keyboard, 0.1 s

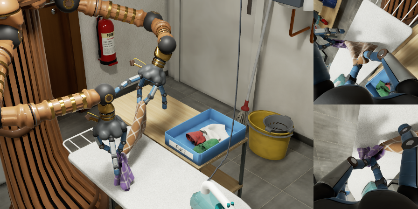R -200 1085 1418, 4 100 1, 98 -4 20, 0, tips 0 6 171, 115 0 177, 11 16 183, -116 0 177. L -96 1005 1689, -44 83 -33, -51 7 86, 0, tips 0 5 176, 139 0 161, 0 -13 178, -140 0 160. Base. Camera 2124, -1 52 86, 100 2 0

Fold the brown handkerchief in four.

R> d1 f12 w8 j1 L> d1 w4 i1 q1
